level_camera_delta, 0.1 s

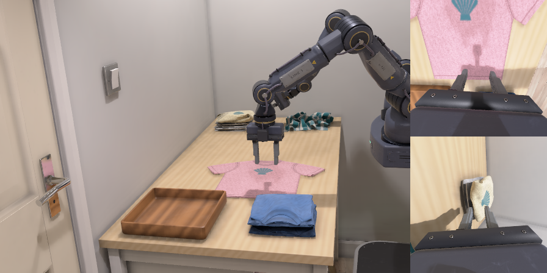R 226 534 2201, -83 50 24, -48 -87 14, 27. L 156 530 1463, 0 100 0, 95 0 -33, 51. Base. Camera 634, -2 28 96, 100 8 0

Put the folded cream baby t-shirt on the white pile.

R488500479500496501500 L500500500 B501495486
